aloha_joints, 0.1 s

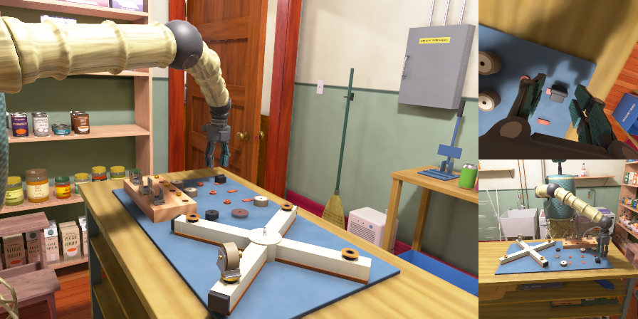R joints 101 -12 49 51 -50 -66 -41, 873 241 91, -2 0 -100, 100 1 -2, 55. Torso joints 743. Base. Camera 205 -921 449, 54 81 -25, 84 -54 5
[1.756, -0.213, 0.848, 0.882, -0.878, -1.159, -0.716, 0.49, 0.743, 0.000, 0.000, 0.000]

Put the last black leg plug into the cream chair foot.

[1.724, -0.234, 0.830, 0.837, -0.883, -1.141, -0.710, 0.49, 0.743, 0.000, 0.000, 0.000]
